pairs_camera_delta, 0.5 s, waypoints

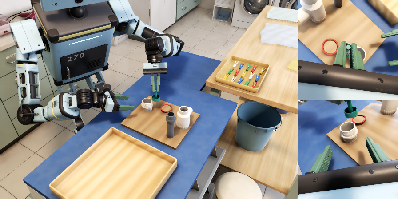R -97 15 1200, 87 8 49, 37 56 -74, 75. L 30 -48 1190, 3 100 -3, -100 3 2, 11. Base. Camera 829, -2 -79 -62

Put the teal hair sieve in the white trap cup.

R: position x=+0 y=+0 z=+0 | L: position x=-11 y=-13 z=+13 rotation rx=-0.1 ry=+1.2 rz=+1.6 grip=-3
